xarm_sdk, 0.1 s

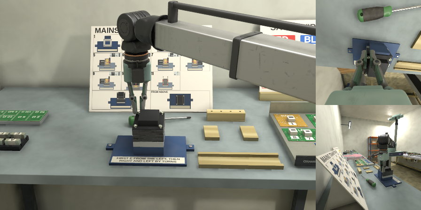R 677 -582 104, 0 0 -100, -99 -17 0, 8. Base. Camera 566 285 505, 6 -91 -41, -100 -6 -2
arm.set_servo_cartesian([676.6, -582.1, 104.0, -179.8, 0.0, -80.5])
arm.set_gripper_position(68)
base.move(0.0, 0.0, 0.0)

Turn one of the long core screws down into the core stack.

arm.set_servo_cartesian([677.9, -581.6, 104.0, -179.8, 0.0, -71.5])
arm.set_gripper_position(201)
base.move(0.1, 0.0, 0.0)
